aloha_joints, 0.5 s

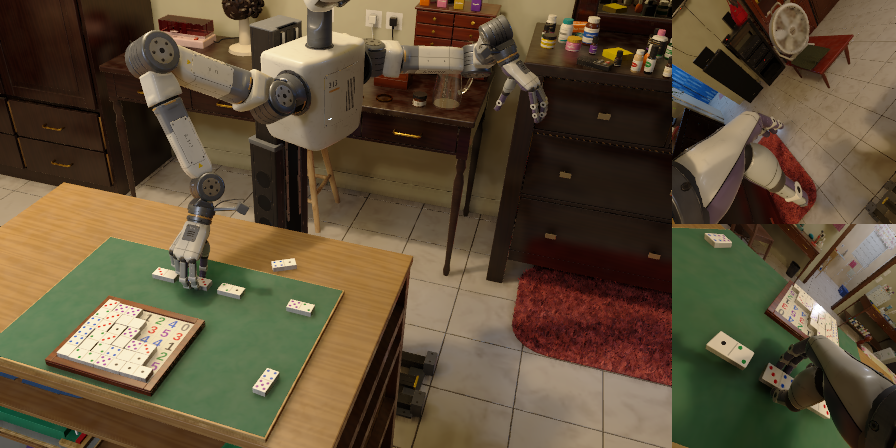R joints 33 130 -94 130 17 -40 133, 166 -616 850, 1 -3 -100, 31 -95 3, 26, tips 15 25 125, 24 67 126, 7 66 126, -10 40 66, -22 40 60. L joints 83 46 -53 107 63 -101 49, 569 214 1110, 0 0 -100, -100 0 0, 96, tips 15 12 123, 21 -106 124, 4 -106 125, -13 -107 122, -28 -104 102. Torso joints 650. Base. Camera 1151 -1399 1814, -50 67 -55, 80 60 2
[1.454, 0.797, -0.924, 1.871, 1.097, -1.754, 0.859, 1.00, 0.015, 0.012, 0.123, 0.021, -0.106, 0.124, 0.004, -0.106, 0.125, -0.013, -0.107, 0.122, -0.028, -0.104, 0.102, 0.569, 2.265, -1.639, 2.276, 0.297, -0.699, 2.321, 0.27, 0.015, 0.025, 0.125, 0.024, 0.067, 0.126, 0.007, 0.066, 0.126, -0.010, 0.040, 0.066, -0.022, 0.040, 0.060, 0.650, 0.000, 0.000, 0.000]

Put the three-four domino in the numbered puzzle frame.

[1.455, 0.796, -0.925, 1.871, 1.097, -1.755, 0.860, 1.00, 0.015, 0.012, 0.123, 0.021, -0.106, 0.124, 0.004, -0.106, 0.125, -0.013, -0.107, 0.122, -0.028, -0.104, 0.102, 0.537, 2.328, -1.587, 2.300, 0.357, -0.664, 2.286, 0.10, 0.016, 0.039, 0.121, 0.023, 0.061, 0.124, 0.006, 0.060, 0.123, -0.010, 0.040, 0.063, -0.020, 0.040, 0.056, 0.650, 0.000, 0.000, 0.000]
